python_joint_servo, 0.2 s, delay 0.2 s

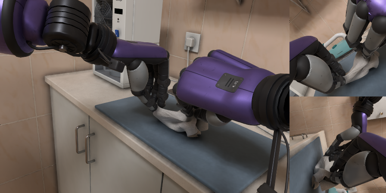R joints -51 103 43 135 -8 -25 52, 745 -359 950, 79 -3 -61, 34 85 39, 0, tips 26 70 219, 37 93 221, 7 90 220, -22 88 213, -48 91 191. L joints 98 8 -94 92 -142 48 -114, 826 -254 931, 30 -25 -92, -69 60 -39, 0, tips 26 -69 217, 37 -93 221, 7 -88 218, -22 -88 212, -48 -91 191. Torso joints 340. Camera 169 -255 1204, 93 5 -37, 8 -99 7
right.servo_j([-0.894, 1.792, 0.746, 2.357, -0.132, -0.435, 0.910])
right.gripper.move(0.000)
right.move_thumb(0.026, 0.070, 0.219)
right.move_index(0.037, 0.093, 0.221)
right.move_middle(0.007, 0.090, 0.220)
right.move_ring(-0.022, 0.088, 0.213)
right.move_little(-0.048, 0.091, 0.191)
left.servo_j([1.710, 0.137, -1.643, 1.602, -2.473, 0.842, -1.995])
left.gripper.move(0.000)
left.move_thumb(0.026, -0.069, 0.217)
left.move_index(0.037, -0.093, 0.221)
left.move_middle(0.007, -0.088, 0.218)
left.move_ring(-0.022, -0.088, 0.212)
left.move_little(-0.048, -0.091, 0.191)
torso.move(0.340)

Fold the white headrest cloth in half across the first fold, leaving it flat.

right.servo_j([-0.849, 1.847, 0.661, 2.386, -0.133, -0.481, 1.044])
right.move_thumb(0.029, 0.099, 0.208)
right.move_index(0.035, 0.074, 0.214)
right.move_middle(0.008, 0.082, 0.216)
left.servo_j([1.692, 0.190, -1.653, 1.699, -2.508, 0.875, -1.965])
left.move_thumb(0.029, -0.093, 0.209)
left.move_index(0.035, -0.076, 0.214)
left.move_middle(0.008, -0.084, 0.216)
torso.move(0.332)
